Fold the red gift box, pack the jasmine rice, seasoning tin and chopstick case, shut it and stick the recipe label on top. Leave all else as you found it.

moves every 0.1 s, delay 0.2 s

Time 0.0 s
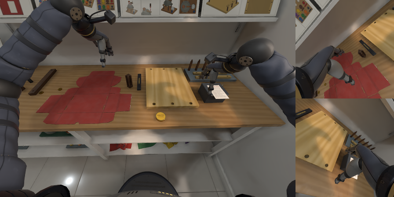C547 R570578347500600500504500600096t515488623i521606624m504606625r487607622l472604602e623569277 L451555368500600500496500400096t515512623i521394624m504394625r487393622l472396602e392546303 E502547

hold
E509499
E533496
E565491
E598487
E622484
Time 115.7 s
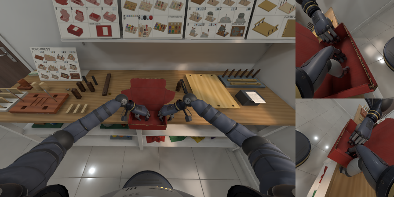C548 R529650337499600501400499507030t515525624i521569625m504570625r488570621l472571609e604603279 L490653339501600501400502495024t515470623i521430625m504431625r488431621l473428610e408607287 E500548

R503465502 Li500502500
R501462502
R503472503500499503500
R510492506500499511500 Li501503500
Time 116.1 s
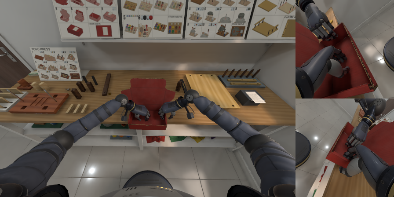C548 R530639337500600500400500508030t515524624i521569625m504569625r488570621l472571609e606598281 L490653339501600501400501495024t515470623i520430625m504431625r488431621l473428610e408607287 E500548

R513509507500500513500 Lt501502501
R509515505500501508500
R503513503
hold
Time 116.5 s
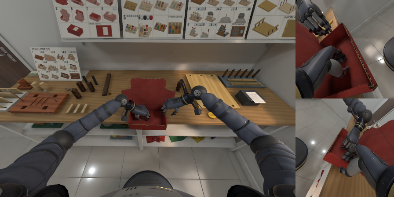C548 R533636339487599501401487508030t515524624i521569625m504569625r488570621l472571609e609599276 L490653340501600501400501495024t515470623i520430625m504431625r488431621l473428610e408607287 E500548

R501510502
hold
Rm500501502
Lt500503501
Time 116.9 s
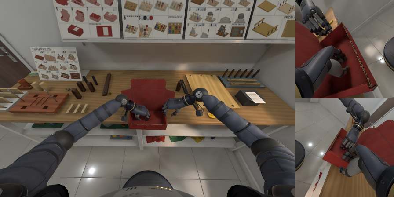C548 R533636339484599502402484508029t515524624i521569625m504569624r488570621l472571609e609600276 L490654340502600501400502495024t515469623i520429625m504431625r488431621l473428610e408608288 E500548

Ri499501501m500501503
R500502499499502499500t500507500i500494500m500495502r499493500l500495500 L496508497t501494499i500510499m500506500r500508501l500508500
R499487494499507501500t500505500i500496500m500498501r499495500 L497490497t503480493i500518496m500510498
R497479485499516504500t501517496i500491498m500496499r500495500l500495500 L499470498t505466484i500525493m500513496
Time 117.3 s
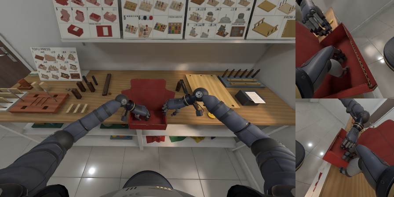C548 R533636339484599502402484509028t515526624i521568626m504569625r488568622l472570609e610600275 L490653339501600501400501495022t515468623i520430625m504433625r488432621l473430610e408607287 E500548

R494483472500527510500t503531488i499484495m500492497r500496500l500495500 L502453500t504469483i500520493m500511496r500504500l500504499
R493494464500533513500t505539479i499478491m500488495 L501455496500498499500t503479488i499516494m500508497
R495498474500523510500t499491504i500502502m500497501r500497500l501497500 L500472496500497498500t499518508i499495502m500494504l500501500
Rt499487506i500503501m500504502 Lt501502503i499504499m500498502
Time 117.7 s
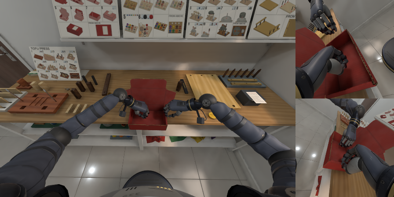C548 R531629328474596509414473542000t516550617i521557623m504559623r487562622l472563609e619598259 L490638338501600500400501494000t516448616i522443623m504446621r488440622l473438609e406603290 E500548

Rt499486505i500503501m500504502l500499500 Lt499517507i501498501m500495503
Rt500493503i500502501m500502501
Rt501509497i500495499m500497499
Rt503522491i499488496m500493498 Li500499501
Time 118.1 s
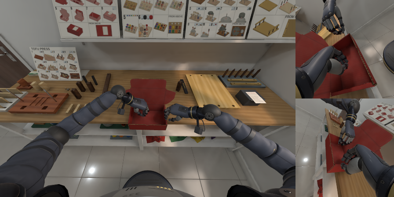C548 R530629326471595511418470549009t515537623i521560625m504562625r487560622l472562609e621598255 L490636337502600500400502493006t515462623i521441624m504441625r488440622l473438609e405602289 E500548

R500499496500503501500t503523490i499488495 L500496498500499500500
R497500486500514506500t501511495i500493497m500497499 L497485495501495497500
R493501474501523510500t499485505i501504502m500503502 L493477490502490494500
R491502469502526513500e487528439 L487483481502483490500
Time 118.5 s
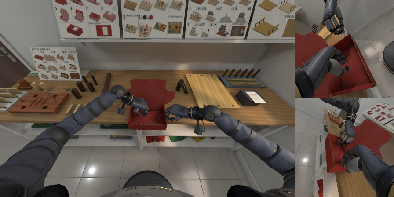C548 R529629323469594513424467556000t515549619i521556624m504556623r487560622l472562609e622598251 L489633336503600500401503490011t515466624i521440625m504440625r488440622l473438609e403602288 E500548

R491504472504526514500m500503502 L481494476501477487500
R492513478506526514500t500495501 L477500474501473485500
R494528485511525514500t501499500i499500499 L476501473502471484500
R496539488515523513500i499499500 L476502471502471483500e467499430
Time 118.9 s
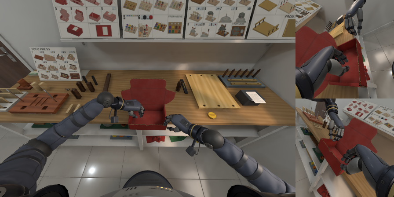C548 R525631313458585532458451576011t514534624i522560626m504559625r487560622l472562609e610612222 L483628328520598506411521459011t515466624i521440625m504440625r488440622l473438609e389605271 E500548

R497537493512516509500 L480504473503473484500
R498529501507508504500 L484506477504476485500
R500523508503504502500 L488509481504478486500
R501516507 L493521485508478486500
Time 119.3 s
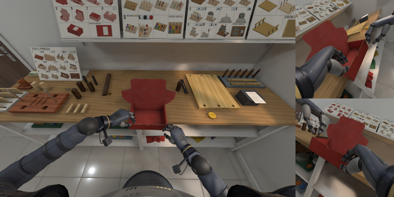C548 R525644312458572555484434573010t515534624i521559626m504559625r487560622l472562609e587619198 L475629318538590522441542431011t515466624i521440625m504440625r488440622l473438609e380606242 E500548

R500506502500501501500 L498533487513478485500
L499541489514480487500
R500500499 L501540497510486492500
R500501502 L502534507505493496500
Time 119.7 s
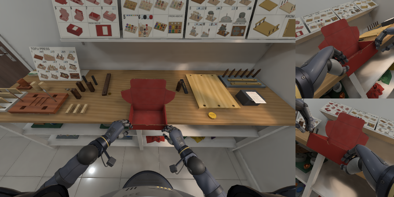C548 R524648313458571557487433573010t515534624i521559626m504559625r487560622l472562609e584620198 L473639313546575548475563426011t515466624i521440625m504440625r488440622l473438609e399616207 E500548

R500501509 L501520514
R500501515 L500507517501499500500
R500500520 L500501519
R501500522 L501500521
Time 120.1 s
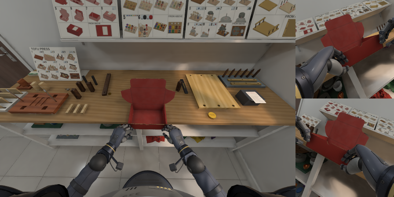C548 R524648316458571557487433573010t515534624i521559626m504559625r487560622l472562609e584622200 L473648317545570555482567428011t515466624i521440625m504440625r488440622l473438609e408621205 E500548

R501500524 L501500524
R501500526 L500501525499499500500
R500500526500499500500 L500500525
R501500525 L501500524
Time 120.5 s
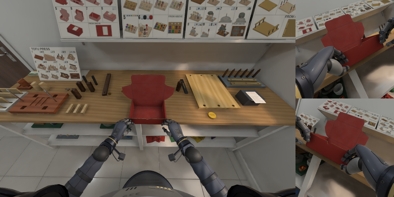C548 R524648326458571557487433573010t515534624i521559626m504559625r487560622l472562609e584626211 L473648327544571555483567428011t515466624i521440625m504440625r488440622l473438609e408624215 E500548

R501500525 L501500524
R501497518 L500496518
R503486499500500499500 L497487499500499500500
R509474485499501497500 L492475485499498502500
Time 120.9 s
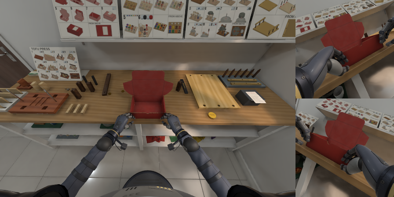C548 R525648336457571556486433573010t515534624i521559626m504559625r487560622l472562609e586628221 L474648337544571555483567427011t515466624i521440625m504440625r488440622l473438609e408627224 E500548

R521464489497504495500 L480464489497496506500
R533458501495506492500 L468457502495494508500
R538457511494507490500 L463457511494493509500
R539457513494507490500 L462457513494493510500
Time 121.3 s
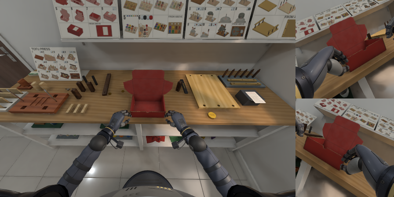C548 R534634334465576555485437577010t515534624i521559626m504559625r487560622l472562609e590625219 L465634335536576554483562424011t515466624i521440625m504440625r488440622l473438609e404624222 E500548

R539457512494507491500 L462456512494493510500
R540456510494507490500 L462456510494493510500
R540456510494507490500 L462456510494493510500
R534462510494506491500 L467462510494494509500
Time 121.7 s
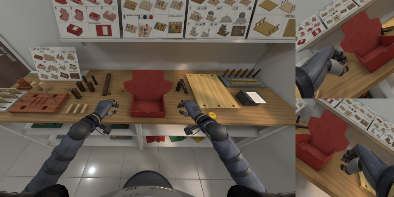C548 R552615338483584551485447583010t515534624i521559626m504559625r487560622l472562609e601621230 L448615339519585550483553417011t515466624i521440625m504440625r488440622l473438609e393618233 E500548

R519479506 L481479507497496505500
R506493502
hold
hold
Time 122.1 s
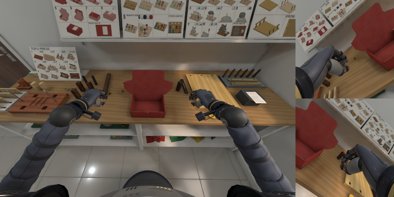C548 R561605340492588546486453587010t515534624i521559626m504559625r487560622l472562609e608615239 L439605342509588546484547413011t515466624i521440625m504440625r488440622l473438609e387613242 E500548

R500501500 L500500500
hold
E511497
E536490
